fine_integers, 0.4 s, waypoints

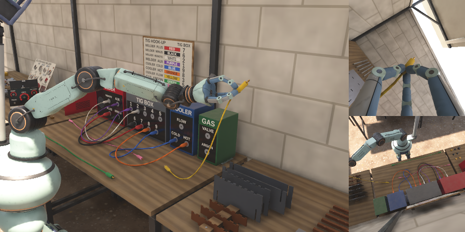R 336 -823 522, 17 -95 26, -87 -2 49, 6, tips 0 -12 145, 6 3 142, -12 6 146. Base. Camera -529 -1393 782, 68 66 -33, 70 -71 1
33618,-82312,52232,12543,-5771,10236,579,0,-1227,14520,600,312,14249,-1203,644,14555,0,0,0

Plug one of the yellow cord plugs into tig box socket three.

31714,-83470,56476,12118,-5462,10466,0,-100,-265,14022,65,-67,13972,-103,-356,13755,-24,0,2
